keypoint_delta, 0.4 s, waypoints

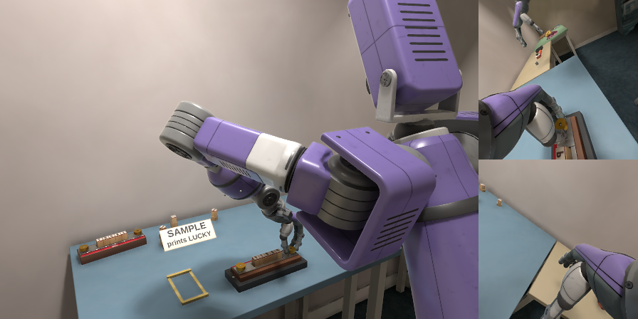R 457 377 1091, 0 100 0, -49 0 87, 96, tips 15 -12 123, 21 106 124, 4 106 125, -13 107 122. L 143 508 863, 1 100 0, -73 0 -69, 17, tips 14 -28 124, 24 -61 126, 6 -60 125, -10 -42 56. Base. Camera 561, 0 27 96, 100 1 0

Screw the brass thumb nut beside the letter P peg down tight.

R500500500500500500500500500 L500499501506500511489500486t502490497i499508497m500506498r500500500 B500500500
